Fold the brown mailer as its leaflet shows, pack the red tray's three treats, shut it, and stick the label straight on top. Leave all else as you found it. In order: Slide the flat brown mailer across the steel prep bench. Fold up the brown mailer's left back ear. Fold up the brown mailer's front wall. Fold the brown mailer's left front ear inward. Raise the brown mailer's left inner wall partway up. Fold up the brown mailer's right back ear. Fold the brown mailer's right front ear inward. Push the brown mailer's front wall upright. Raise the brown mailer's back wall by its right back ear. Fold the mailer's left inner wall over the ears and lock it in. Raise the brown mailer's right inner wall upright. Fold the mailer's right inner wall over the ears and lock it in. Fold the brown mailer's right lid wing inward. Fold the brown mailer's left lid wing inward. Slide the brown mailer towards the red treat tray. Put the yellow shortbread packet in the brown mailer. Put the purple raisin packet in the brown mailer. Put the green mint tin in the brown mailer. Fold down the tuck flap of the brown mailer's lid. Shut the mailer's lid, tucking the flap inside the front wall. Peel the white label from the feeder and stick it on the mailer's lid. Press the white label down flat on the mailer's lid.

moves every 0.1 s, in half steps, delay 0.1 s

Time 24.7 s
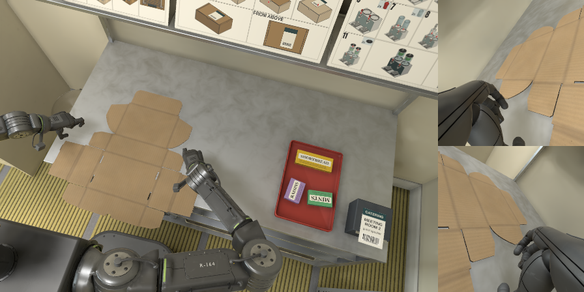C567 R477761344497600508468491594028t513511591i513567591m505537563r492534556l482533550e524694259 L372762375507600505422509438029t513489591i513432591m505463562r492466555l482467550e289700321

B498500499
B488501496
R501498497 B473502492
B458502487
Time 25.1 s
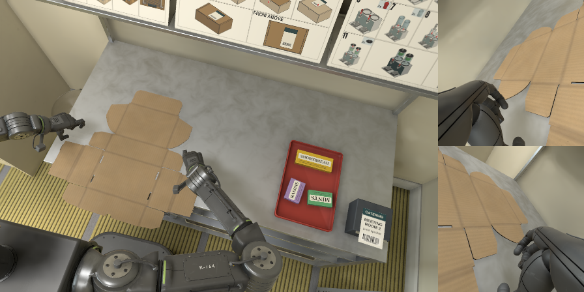C567 R477762341497600507469492595028t513511591i513567591m505537563r492534556l482533550e524694257 L372762372507600505422508438029t513489591i513432591m505463562r492466555l482467550e288700319

B450502485
B451503485
B459503487
B473502491
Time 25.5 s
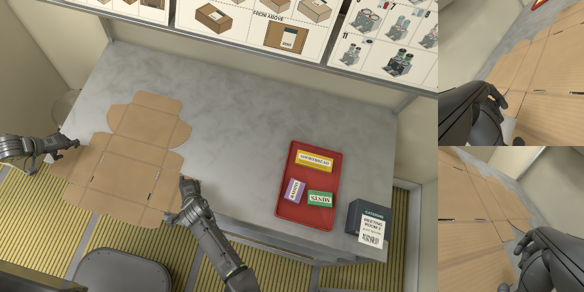C567 R475761316497600509473491596028t513511591i513567591m505537563r492534556l482533550e519694232 L372761352507600506419509442029t513489591i513432591m505463562r492466555l482467550e286700305

hold
hold
hold
hold
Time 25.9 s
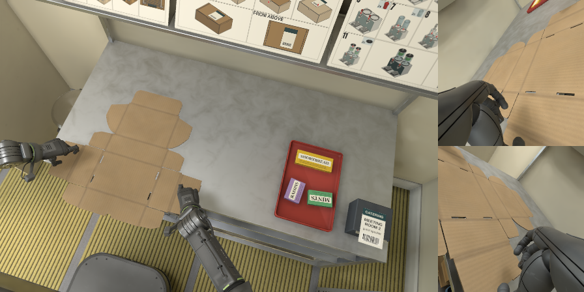C567 R475762312497600508474491596028t513511591i513567591m505537563r492534556l482533550e517695224 L372762349507600505419509443029t513489591i513432591m505463562r492466555l482467550e285700300

hold
hold
hold
hold
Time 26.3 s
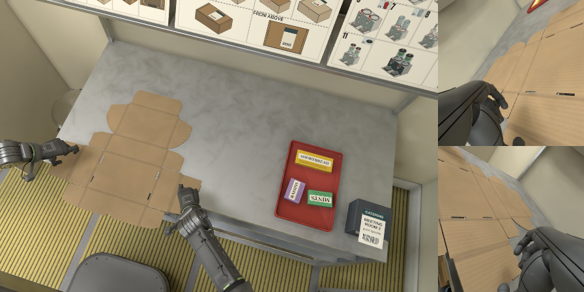C567 R475761312498600508474491596028t513511591i513567591m505537563r492534556l482533550e517694224 L371762349507600505419509443029t513489591i513432591m505463562r492466555l482467550e285700300

R473500504495486496500t500497501i500504502 L508500519503512491500t500503501i500496502
R448498506492472491500t500496502i499505503 L514498539506522481500t501504503i500496503
R426498509487460487500 L518498558510530472500
R419498512485456486500 L520498569513532469500t500502501
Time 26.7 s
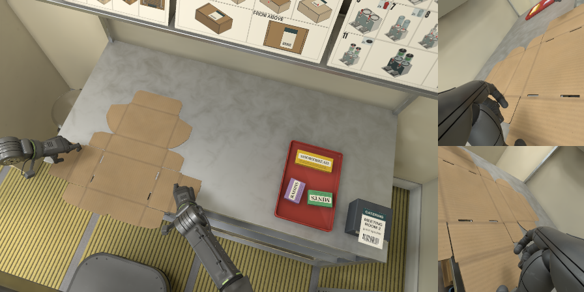C567 R470761312500600505465495594033t513508592i513571594m505537563r492534556l482533550e517695227 L373762352514599505415514449034t514492593i513428594m505463562r492466555l482467550e286700301

R417498513485454486500 L521496573515532468500t499501500
R416498511484454487500 L521496573515532468500t499500500
R417498510484454487500 L522494572513534467500
R417498510484454487500 L523496569513534467500
